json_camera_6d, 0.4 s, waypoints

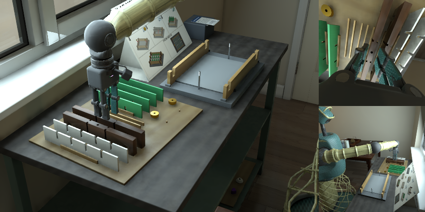R -157 10 1251, 0 86 52, -54 44 -72, 29. Camera 754, 0 -85 -52
{"arm": {"position": [-0.157, 0.010, 1.251], "rotation": [0.842, 0.277, -0.464, -0.540, 0.436, -0.720], "gripper": 0.029}}

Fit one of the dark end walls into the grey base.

{"arm": {"position": [-0.158, 0.046, 1.273], "rotation": [0.842, 0.277, -0.463, -0.540, 0.435, -0.720], "gripper": 0.029}}
